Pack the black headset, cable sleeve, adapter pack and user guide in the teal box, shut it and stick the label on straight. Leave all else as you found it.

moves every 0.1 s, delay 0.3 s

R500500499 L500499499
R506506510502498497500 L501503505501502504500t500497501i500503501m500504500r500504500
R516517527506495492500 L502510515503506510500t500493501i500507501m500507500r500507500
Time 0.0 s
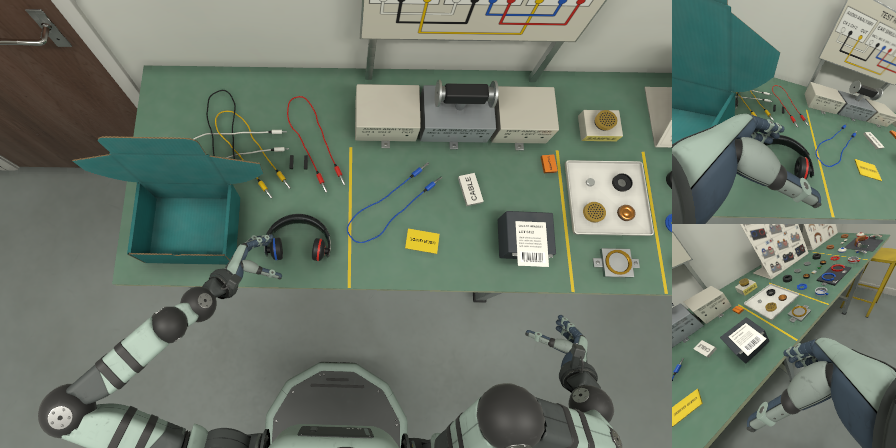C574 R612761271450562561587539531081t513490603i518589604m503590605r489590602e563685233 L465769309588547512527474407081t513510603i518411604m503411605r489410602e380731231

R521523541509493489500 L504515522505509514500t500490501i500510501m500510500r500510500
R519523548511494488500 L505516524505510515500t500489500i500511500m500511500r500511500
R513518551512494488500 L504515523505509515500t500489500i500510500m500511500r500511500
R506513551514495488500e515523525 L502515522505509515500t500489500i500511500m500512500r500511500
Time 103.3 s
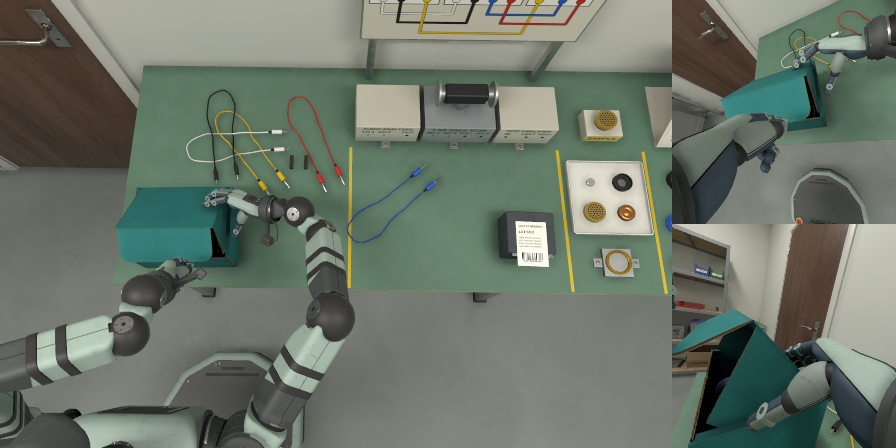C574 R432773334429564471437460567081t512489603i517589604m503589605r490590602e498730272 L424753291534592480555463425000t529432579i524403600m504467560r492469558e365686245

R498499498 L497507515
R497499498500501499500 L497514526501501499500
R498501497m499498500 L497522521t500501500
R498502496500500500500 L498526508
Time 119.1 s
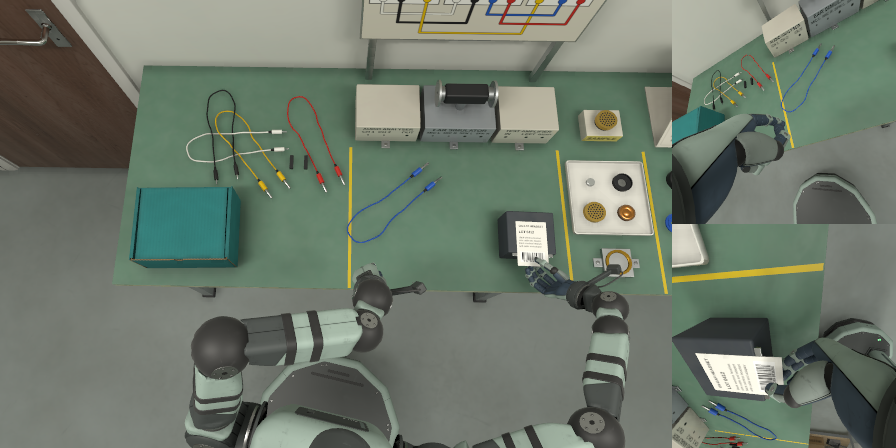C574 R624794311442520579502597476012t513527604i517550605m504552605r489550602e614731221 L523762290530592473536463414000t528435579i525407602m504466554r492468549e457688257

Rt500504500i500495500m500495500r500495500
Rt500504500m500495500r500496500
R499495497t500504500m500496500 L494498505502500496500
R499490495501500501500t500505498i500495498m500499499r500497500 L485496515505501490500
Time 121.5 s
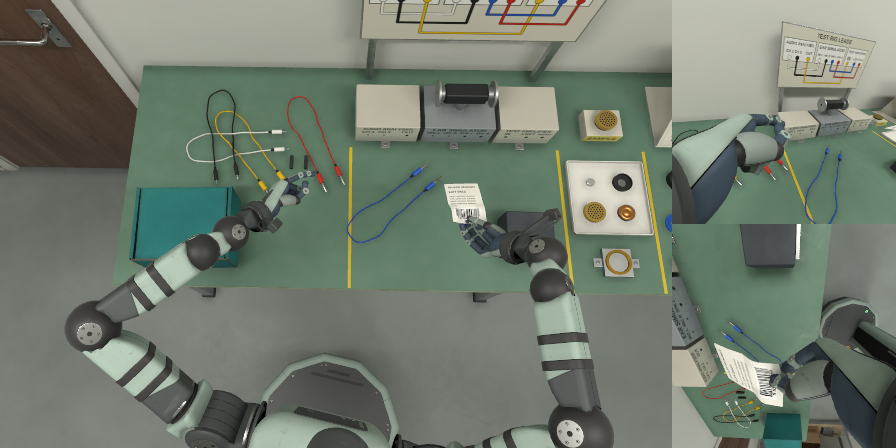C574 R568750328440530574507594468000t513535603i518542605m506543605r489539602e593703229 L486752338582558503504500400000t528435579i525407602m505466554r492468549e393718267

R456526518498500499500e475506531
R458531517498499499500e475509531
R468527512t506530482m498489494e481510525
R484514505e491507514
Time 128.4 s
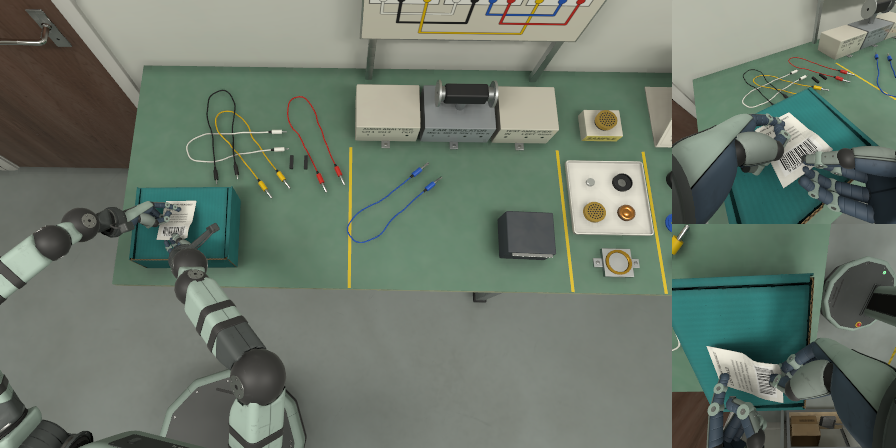C574 R406776323440535571511592463000t514536604i518542605m503543605r489539602e469710245 L401777328557575467488467406000t528435579i525407602m505466554r492468549e327715266

R503500499
hold
hold
R501499498
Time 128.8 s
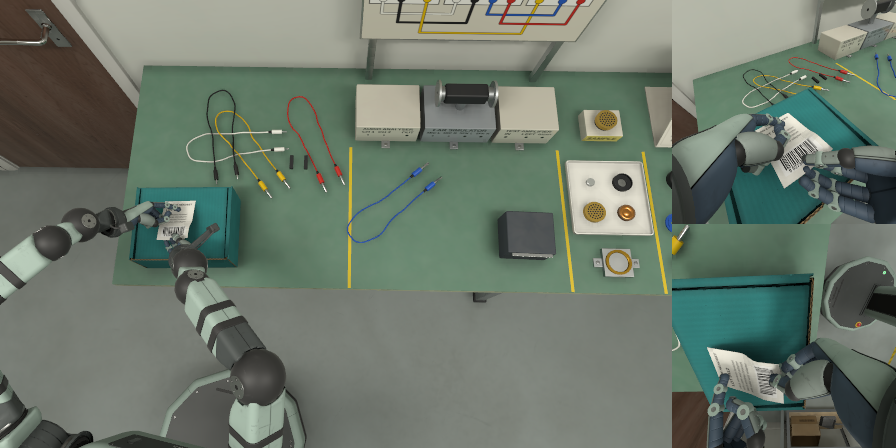C574 R406776323440535571511592463000t514535604i518542605m503543604r489539602e469710245 L401777328557575467488467406000t528435579i525407602m504466554r492468549e327715266

hold
R500499498497501500500
R500501498491501500500 L500501499
R499502499486502500500 L499503499
R499502499483502501500 L498504499
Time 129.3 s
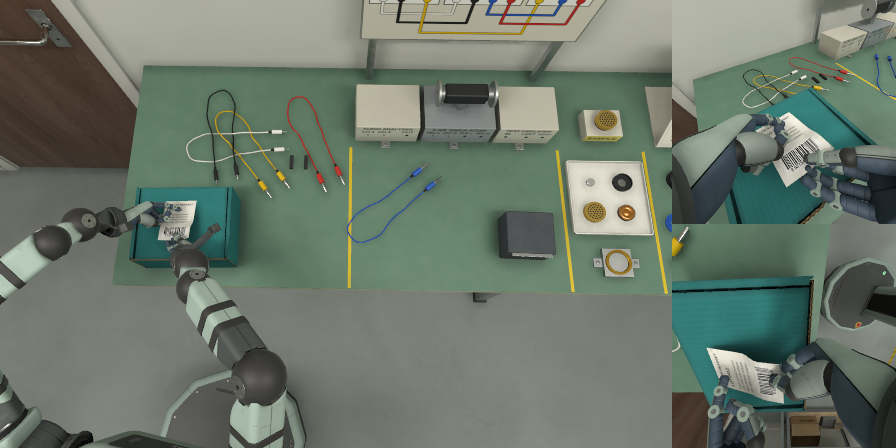C574 R406776323440536571511592463000t514535604i518542605m503543604r489539602e469710245 L401777328557575467488467406000t528435579i525407602m505466554r492468549e327715266

R498501499486502501500 L498503499
R500501498493501500500 L499503499
L500504499
L501504498
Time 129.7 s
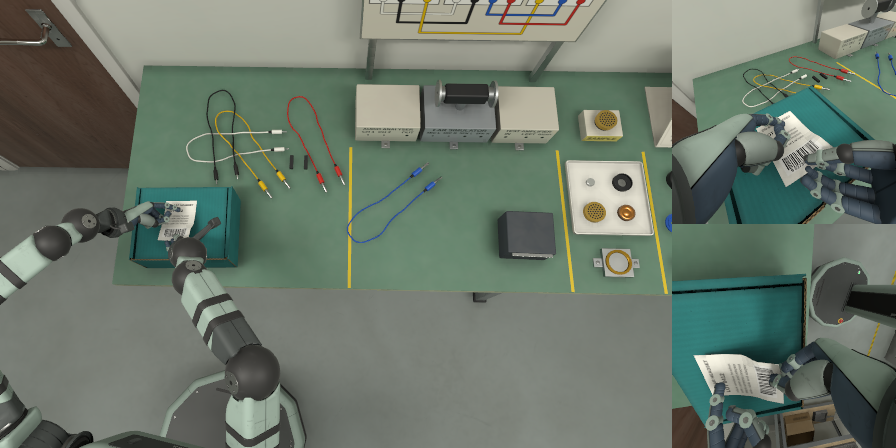C574 R406778323441549564509583445000t514535604i518542605m503543604r489539602e464713248 L400778328557575467488467406000t528435579i525407602m505466554r492468549e326716266

L501504498
L501505499
L500506499
Rt504529483m501491495 L500505499
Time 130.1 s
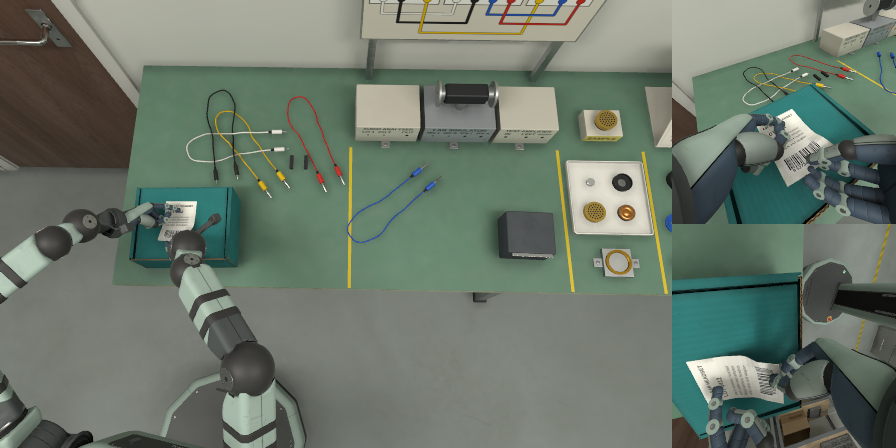C574 R406778323442551563509581442000t514535604i518542605m503543604r489539602e463713248 L400780328557575467488467406000t528435579i525407602m505466554r492468549e326717266

L501505498
L501505498
L501506498
L501499499i498500500
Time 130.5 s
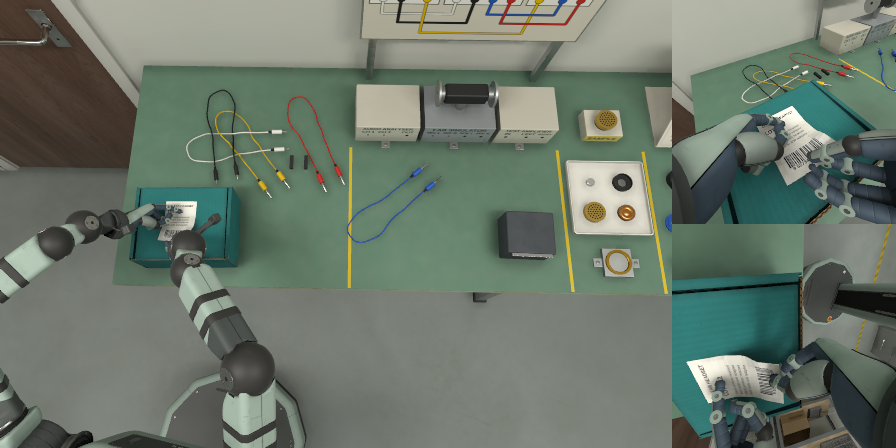C574 R406778323442551563509581442000t513535604i518542605m504543605r489539602e463713248 L400783328557575467488467406000t528435579i525407602m505466554r492468549e326718267

hold
hold
Li498500500
hold
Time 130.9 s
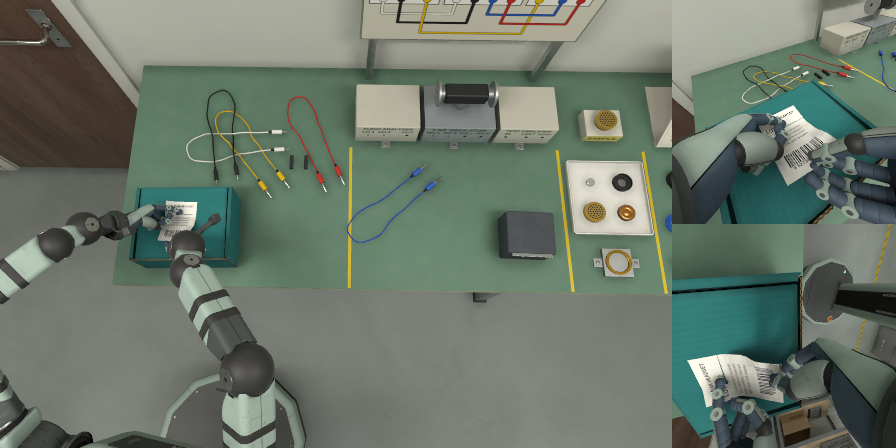C574 R405778323442551563509581442000t513535604i518542605m505543605r489539602e463713248 L400783328557575467489468406000t528435579i525408602m505466554r492468549e326718267

hold
L500502498i498501500
L500504498
hold
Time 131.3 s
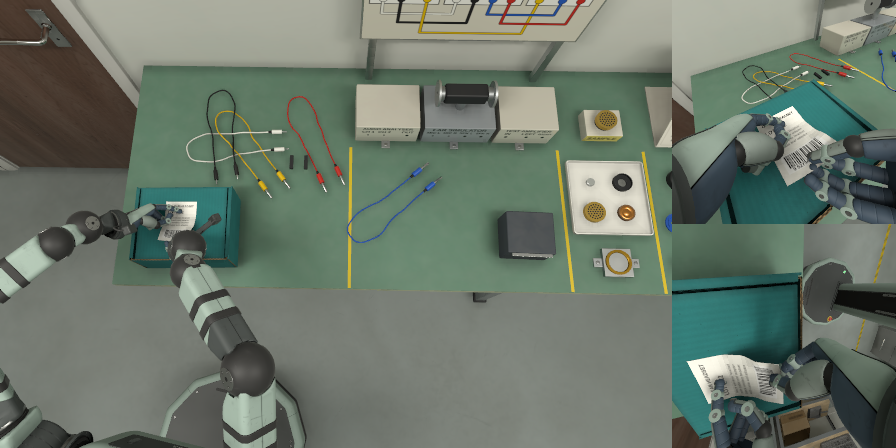C574 R406778323442551563509581442000t513535604i518542605m505543605r489539602e463713248 L400783328557575467488468406000t528435579i524407602m505466554r492468549e326718267

hold
hold
Rt502515493i498488494m500495497 Li497501501
Rt501500500i500499500m500499500
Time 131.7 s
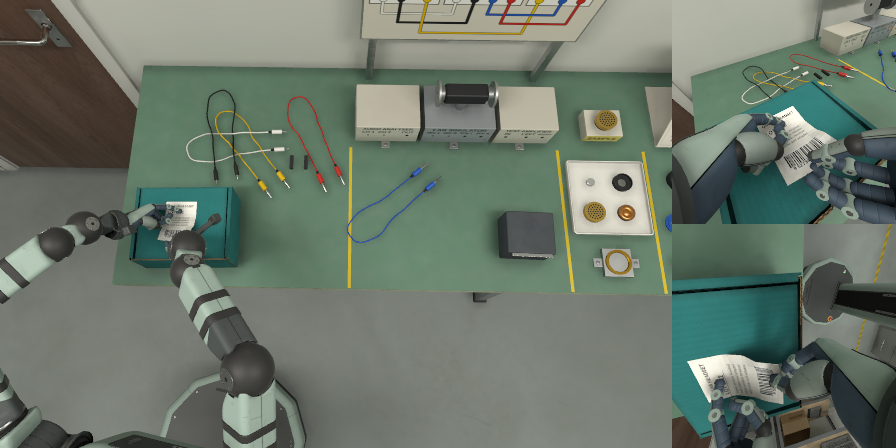C574 R406778323442551563509581442000t514535604i518542605m505543605r489539602e463713248 L400783328557575468488468406000t528435579i525408601m504466554r492468549e326718267

Rt500499500i500501500m500501500r500501500 L501503498i496501501
hold
Rt499500499i499501500m500501499r500502500
Rt499499500i499501500m500501500r500502500
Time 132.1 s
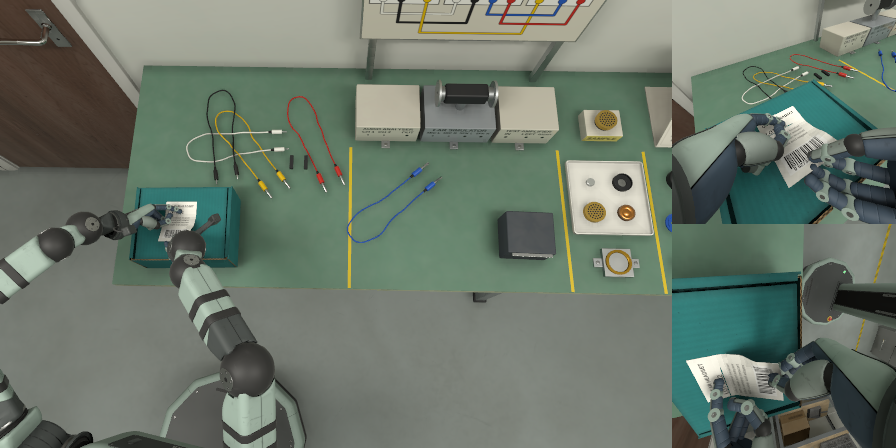C574 R405778323442551563509581442000t515534604i520542606m505544605r489539602e463713248 L400783328557575468488469406000t528435579i525407602m505466554r492468549e326718267

Rt499495500i500505500m500505500r500506500 Li496501500
Rt499490500i499513499m500510500r500510500
Rt499492500i499516499m499508500r500514501
Rt500496500i498512498m499505500r500510500
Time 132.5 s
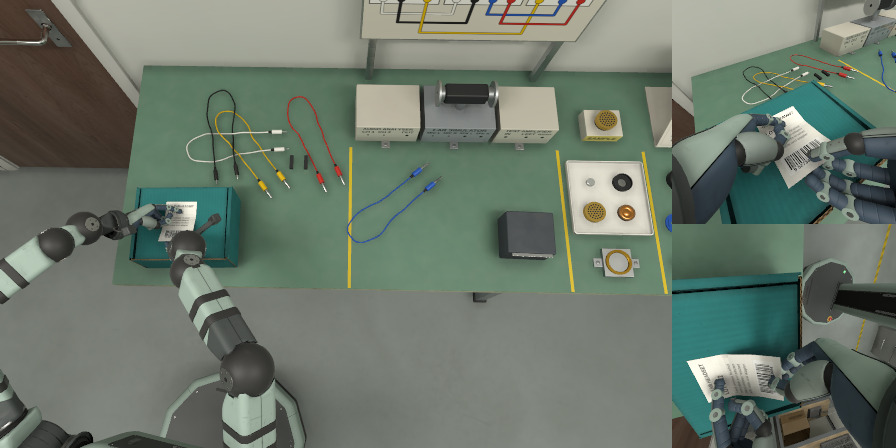C574 R406778323442551563509581442000t514533604i519544606m505546605r489541602e463713248 L400783328557575468488469406000t528435579i525408602m505466554r492468549e326718267

Ri499504499m499502500 Li496500500
Ri500497500m499502500
Ri501495501 Li496500500
Rt500500501m499501500
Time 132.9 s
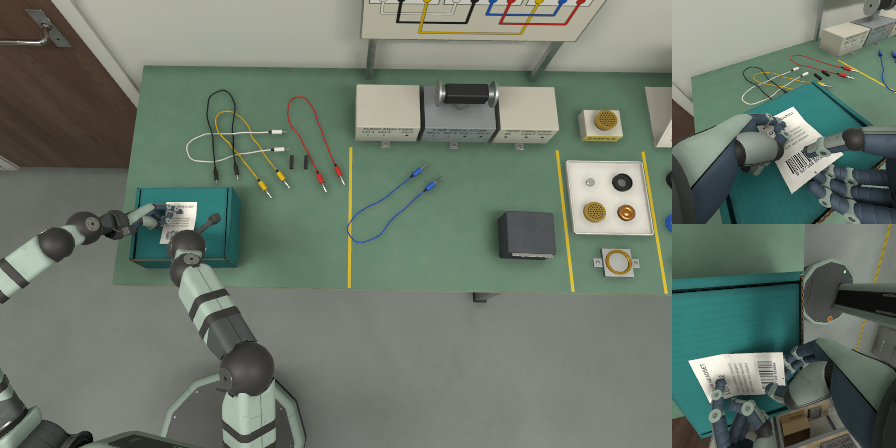C574 R406778323442551563509581442019t513525604i517559604m504554605r489554603e463714248 L400783328557575468488469406000t528435579i525409602m504466554r492468549e326718267

hold
Rm499500500 Li495500500
R501499498m500498500
R501499496
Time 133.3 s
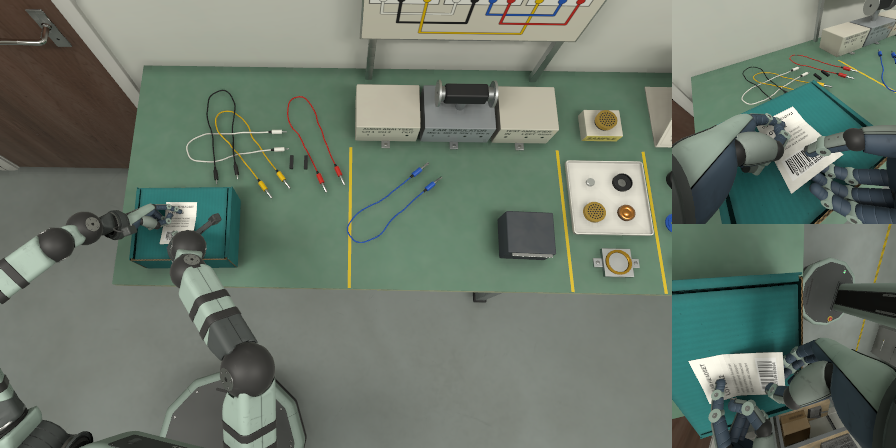C574 R406778323442551563509581442018t513525605i518554605m503556605r489554602e463713248 L400783328557575468488469406000t528435579i524408602m505466554r492468549e326718267

R501499492 L500504498i496501501
R501499489
R501497486503500500500
R502493484507500500500 Li496500500
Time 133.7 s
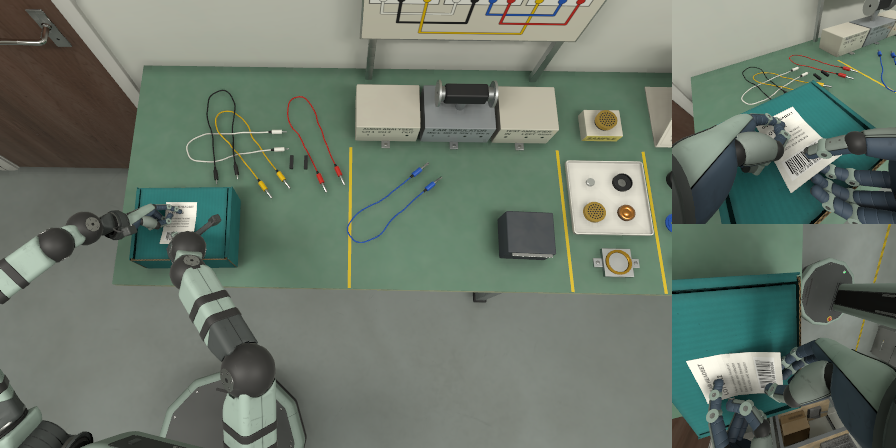C574 R406778322442551563509581442017t513525605i518554605m503554605r489554602e464713248 L400783328557575468488469406000t528435579i524408602m505466554r492468549e326718267

R508491486512500501500
R520492492516500503500
R532496500517499504500
R539500505518499505500
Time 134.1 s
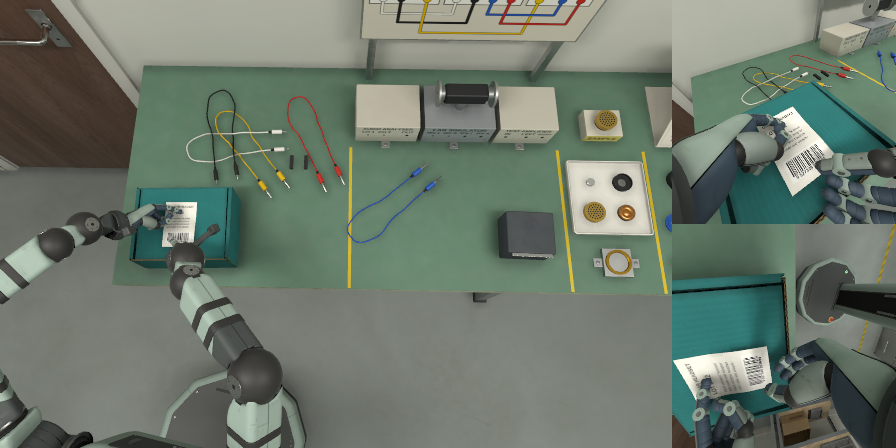C574 R406776316442547566509585448016t513525605i518554605m503554605r489554602e471708244 L400783328557575468488469406000t528435579i524408602m505466554r492468549e325718267

R534503515515499504500
R522506529509499503500
R511508531504499501500
R503510517
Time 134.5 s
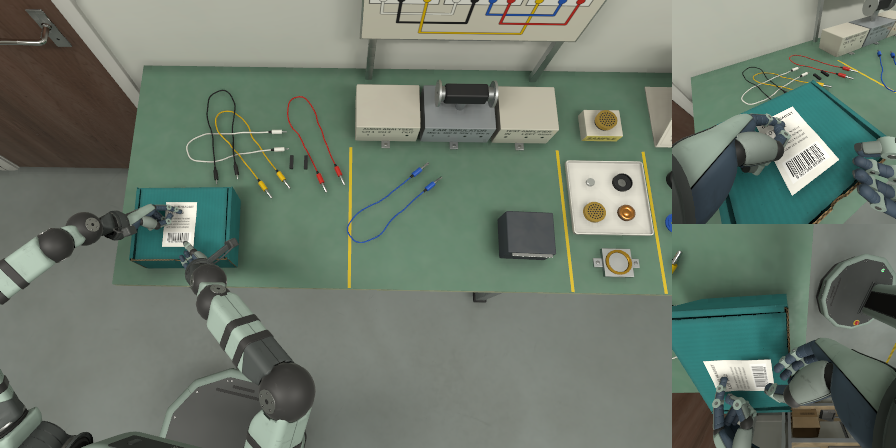C574 R419774317439526575504596471016t513525605i518554605m503554605r489554602e486709239 L400783328557575468488469406000t528435579i524408602m505466554r492468549e325718267

R500508503501500500500
R500504498
hold
Rm500504501
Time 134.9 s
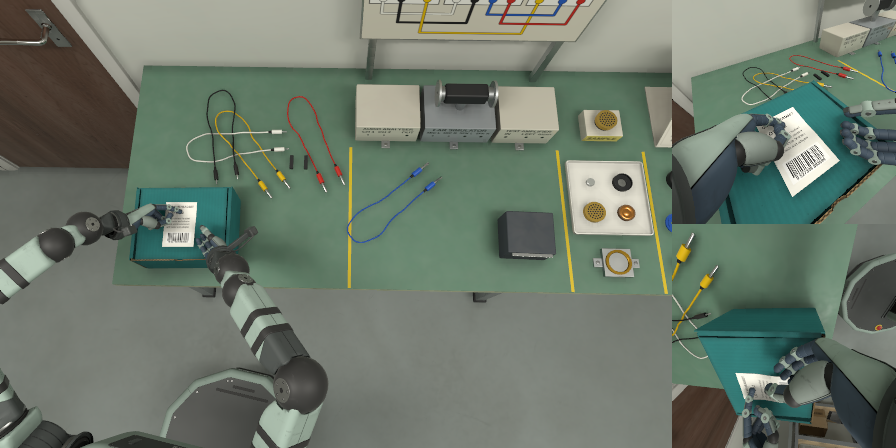C574 R423777327438520575503597476016t513525605i518554605m503552605r489554602e486713243 L400783328557575468488469406000t528435579i524409602m505466554r492468549e325718267

hold
R500504499m500505501 L506504500
R500505499m500506501 L518504503497500502500i497500500
L514504503
Rm500507501 L494505502
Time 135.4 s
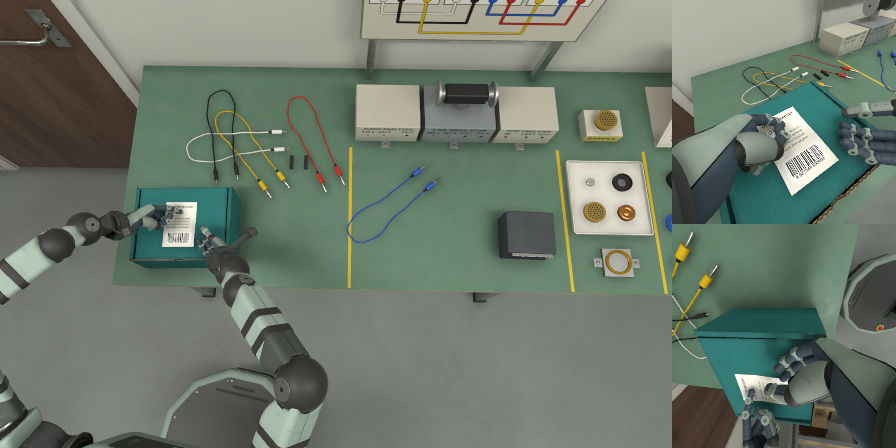C574 R423777327438520576503597477015t513525605i518554605m503551605r489554602e486714243 L400783328557576468488469406000t528435579i524408602m505466554r492468549e326718267

Rm500508501 L475505498
R500505499 L469504494i497499500
Rm501509502 L477504485
Rm501510502 L488504474
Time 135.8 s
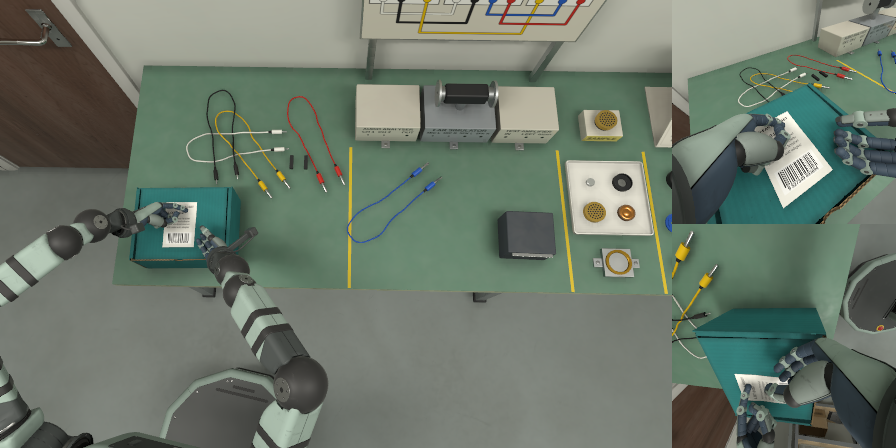C574 R423777327437520575502597477015t513525605i518554605m503550604r489554602e486714243 L401783329556576467488468406000t528435579i525408602m505466554r492468549e327718267

L504503474i495502501
Rm500510501 L521503484i495504502
L531503492
L533504493i497505502
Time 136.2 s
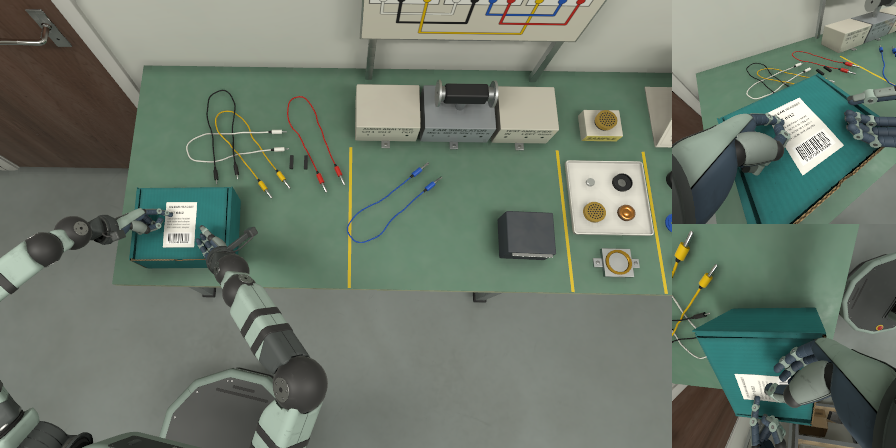C574 R423777327438520575503597476015t513525605i518554605m504552605r489554602e486714243 L394783322557576467488468406000t528435579i525404601m505466554r492468549e319717262

Rm500509501 L525505485
Rm500510502 L514505473i498504501
L498505472i499505501
L482504481i498506502
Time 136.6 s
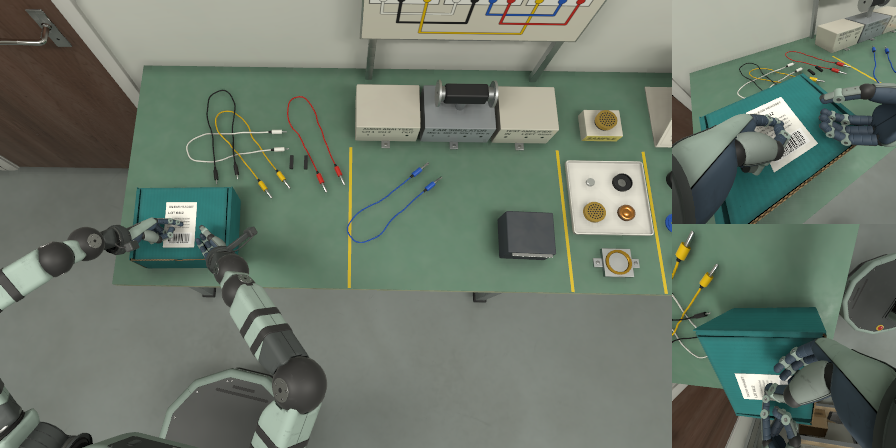C574 R423777327438520576503597477016t513525605i518554605m504553605r489554602e486714243 L404783319556576468489468406000t528435579i523406602m505466554r492468549e325715265

Rm500510501 L471503491i498505502
L466502496e475510488
L471496499
L483484500i497501500
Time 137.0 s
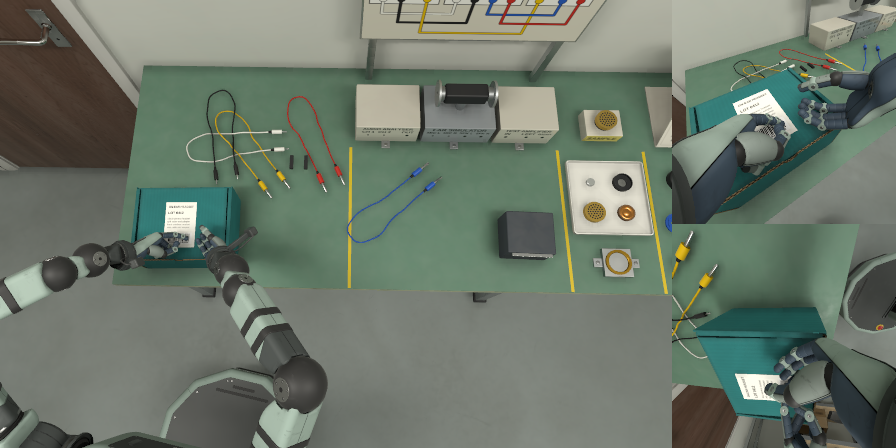C574 R423777327438520576502597477016t513525605i518554605m503554606r489554602e486714243 L402783310556576467488468406000t528435579i525408602m504466554r492468549e318715260

R502501498t500497500i500503501m500513501r500503500 L484475502501496498500i498499500
R504489498t500493499i500506500m500517500r500506500 L471474503504490495500i501497499
R513481495t500490500i500509500m500521499r500509500 L457476504505486492500i502497499
R526476491t500489500i500511500m500516498r500510500 L451477503506484491500
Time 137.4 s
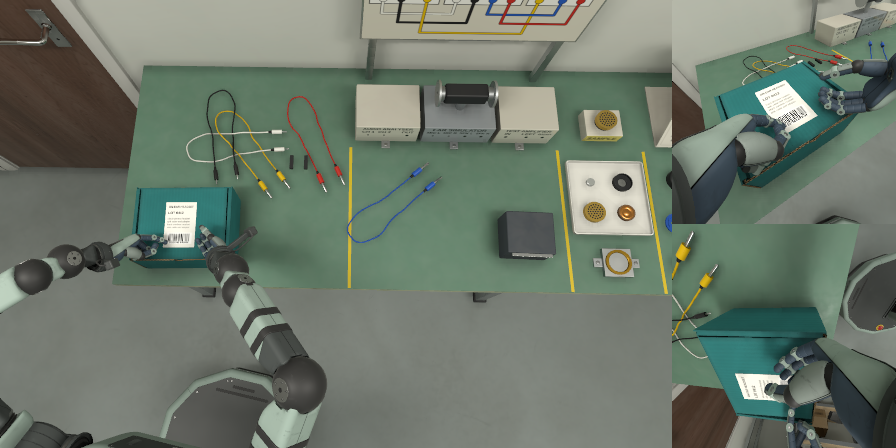C574 R423777327438520576503597476017t513525605i518554605m503554605r489554602e486713243 L392779310556576467489467406000t528435579i522411603m504466554r492468549e311716255

R538478487t500491500m500502499r500508500 L451477503506484491500e464536471
R544480487m500494500r500505500 L453478504506484491500e469544475
R545482488 L463483504505488493500e480538483
R545483489t500499500 L481492502503494497500
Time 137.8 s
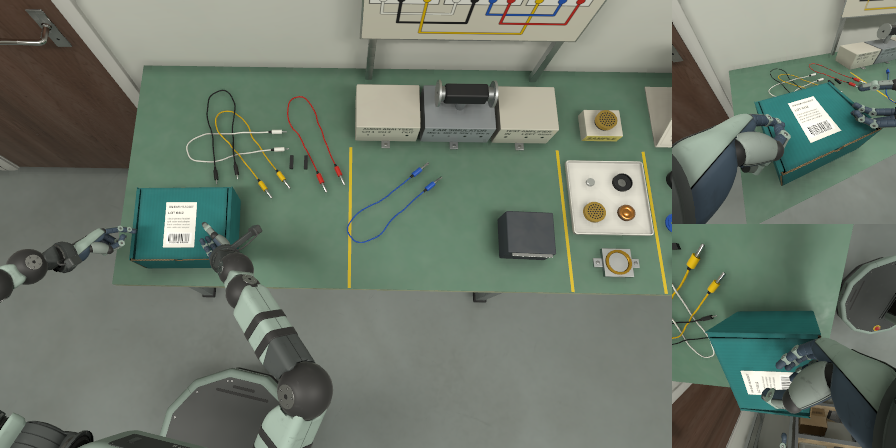C574 R430770325438520576503597477043t513515605i518564605m503576605r489564602e493709236 L374770313570570486505475403000t528435579i524408602m505466554r492468549e295727241

R535486491
R518493494
hold
R500500499
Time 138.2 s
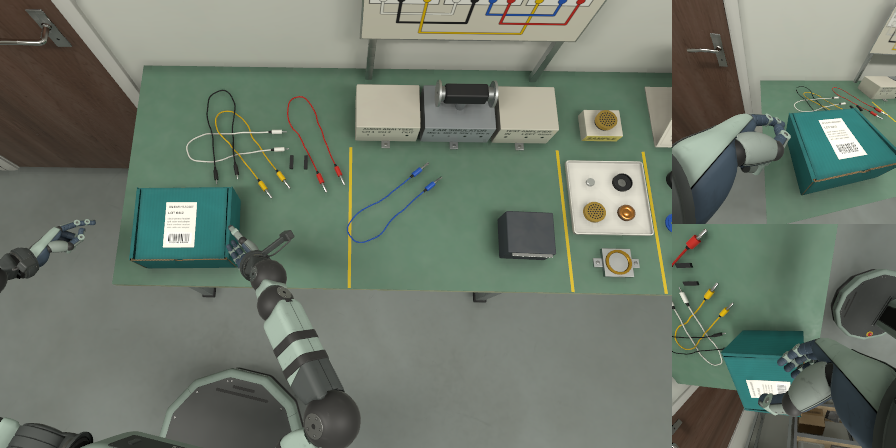C574 R448762321438520576503597477044t513511604i518567606m503568605r489568602e502707226 L362764315576565500517480404000t528435579i524408602m505466554r492468549e289737236

hold
hold
hold
L501499498
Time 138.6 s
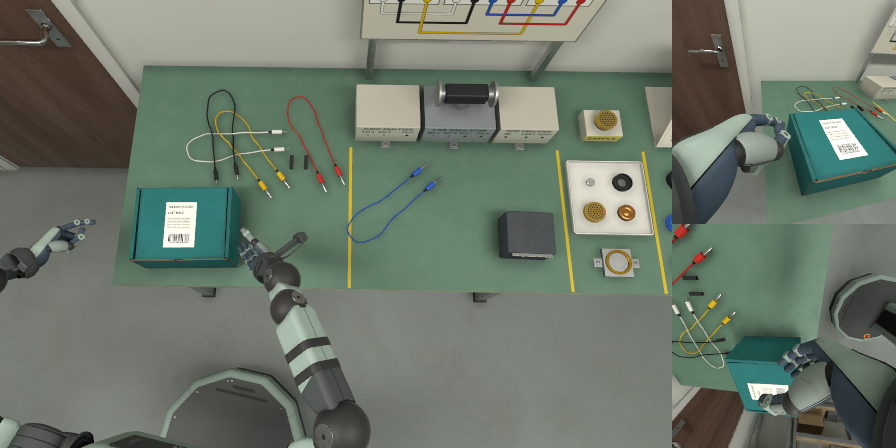C574 R451761320438520576503597477044t513511605i518567606m503568605r489568602e503707226 L362764315576565500517480404000t528435579i524408602m505466554r492468549e289737236

hold
hold
hold
hold
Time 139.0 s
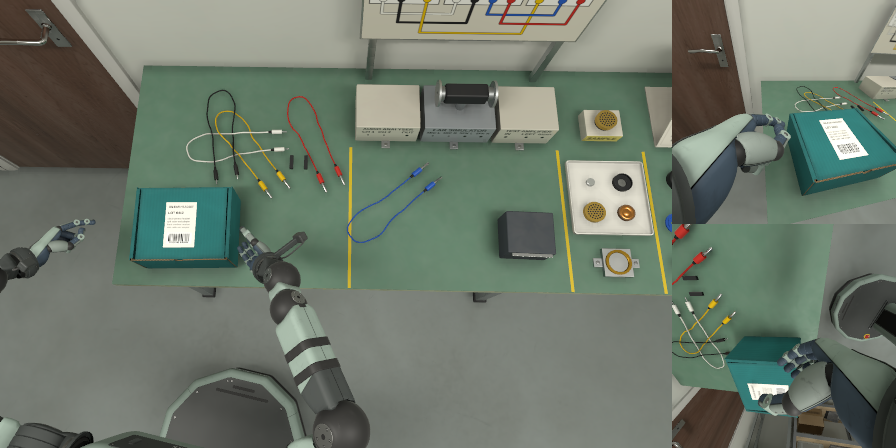C574 R451761320438520576503597477044t513511605i518567606m503568605r489568602e503707226 L363764315576565500517480404000t528435579i524408602m505466554r492468549e289737236

hold
hold
hold
R500499499
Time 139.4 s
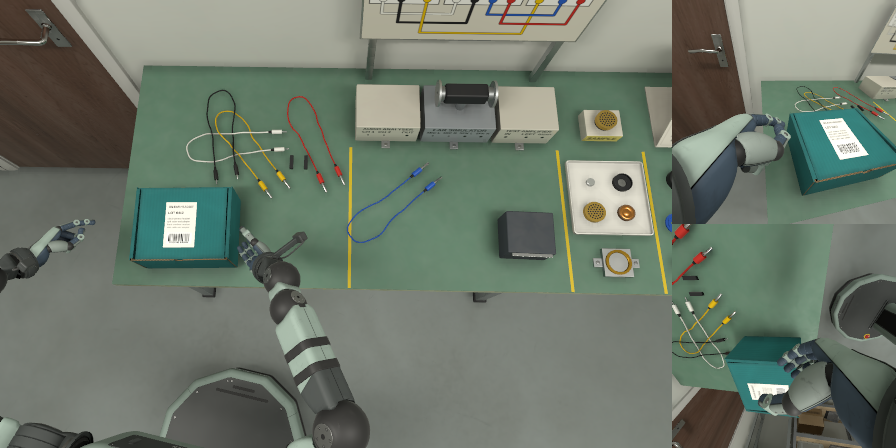C574 R451761320438520576503597477044t513511605i518567606m503568605r489568602e503707226 L362764315576565500517480404000t528435579i524408602m505466554r492468549e289737236

hold
hold
hold
hold
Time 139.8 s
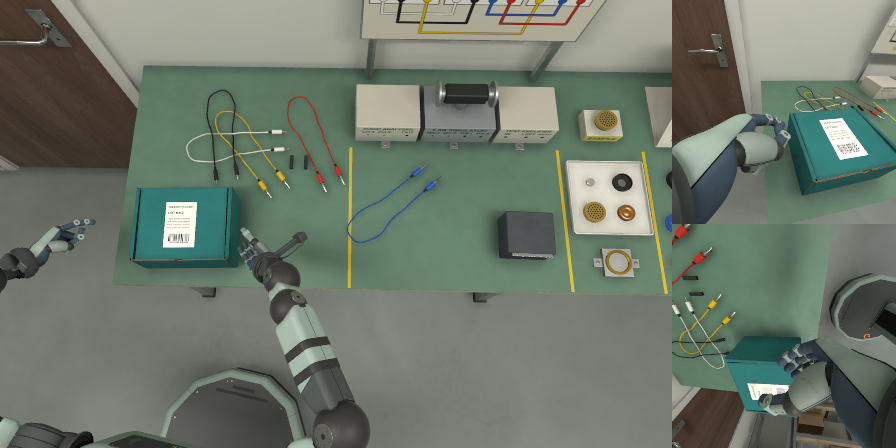C574 R451761320438520576503597477044t513511605i518567606m503568605r489568602e503707226 L362764315576565500517480404000t528435579i524408602m505466554r492468549e289737236

done
